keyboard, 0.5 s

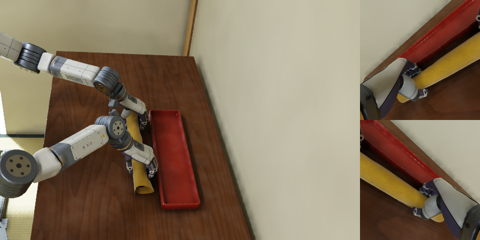R 4 1057 1062, 0 100 0, 99 0 17, 33, tips 15 21 124, 21 68 125, 4 70 125, -13 70 122, -28 71 110. L -32 1057 1279, 0 100 0, -99 0 -16, 34, tips 15 -17 124, 21 -66 125, 4 -66 125, -13 -66 122, -28 -66 110. Base. Camera 1080, 8 61 78, 99 -13 0

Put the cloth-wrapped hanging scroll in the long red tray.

R> d18 r48 s1 i1 l2 x15 L> d19 r48 s1 l2 x15 little 0 1 0
